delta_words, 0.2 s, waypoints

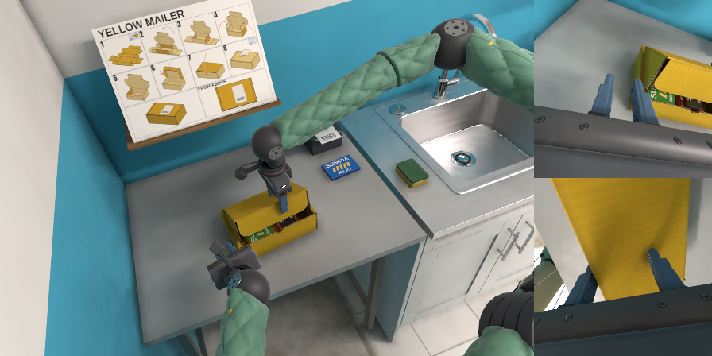R -68 820 710, 0 100 -1, -43 1 90, 64. L -206 811 549, -40 45 80, 89 -3 46, 23. Base. Camera 956, -8 71 70, 99 12 0

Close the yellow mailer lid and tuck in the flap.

R right 2 down 10 near 4 tipaway 4 tipleft 2 close 2 L left 5 up 4 away 9 tipnear 11 cw 1 tipright 5 B500500500
